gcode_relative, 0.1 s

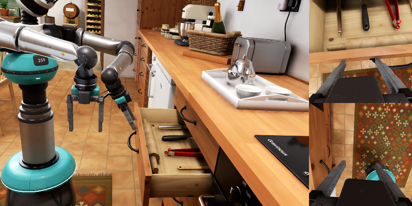R 522 -108 163, 0 0 -100, -70 -71 0, 80. L 470 185 71, 33 34 -88, 71 -71 -1, 80. Camera 1120 -576 543, -55 76 -35, 79 61 9

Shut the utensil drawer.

T2 G91 G1 X15.0 Y15.1 Z-0.4 A1.8 B-1.5 C0.0 S80.0
